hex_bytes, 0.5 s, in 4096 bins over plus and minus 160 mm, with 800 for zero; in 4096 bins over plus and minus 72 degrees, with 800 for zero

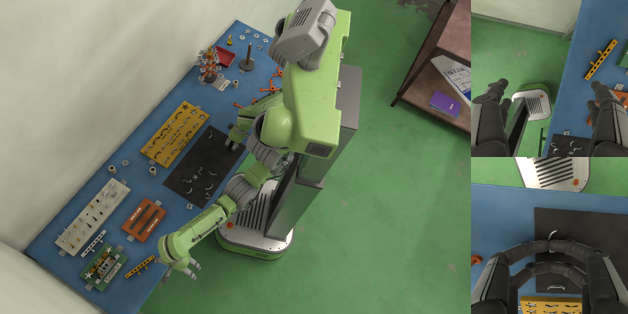R 115 1500 870, -17 98 9, -44 0 -90, 0, tips 19 -7 131, 18 6 131, -18 6 131, -18 -6 131. L -89 1376 284, 0 100 0, -93 0 38, 126, tips 18 74 147, 18 -74 147, -18 -74 147, -18 74 147. Base. Camera 1505, 8 88 47, 100 -9 0

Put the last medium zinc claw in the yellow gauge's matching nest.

63B9656E97C48026F2FFF8008268008007CF7EC8007E17F88008317EF800800800800800800000800800800800800800800800800800800800800800800
